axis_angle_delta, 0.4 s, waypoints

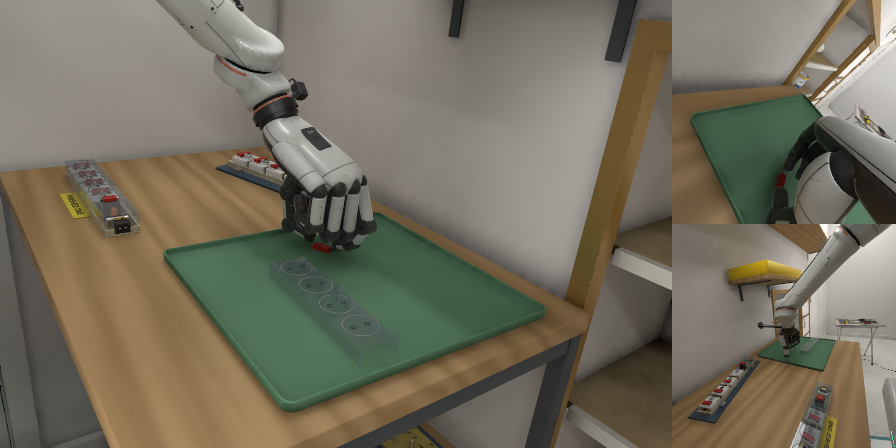R 614 -118 10, -2 1 -100, 46 -89 -1, 14, tips 24 41 155, 24 92 156, 9 62 105, -14 57 94, -30 55 84. Camera 207 -762 365, 51 77 -38, 85 -53 8

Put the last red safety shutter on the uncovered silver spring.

position: 0.0 0.0 -0.4; rotation: 0.09 -0.96 -0.25 0.2; thumb: 0.0 0.0 0.0; index: 0.0 0.0 0.0; middle: 0.0 0.0 0.0; ring: 0.0 0.0 0.0; little: 0.0 0.0 0.0
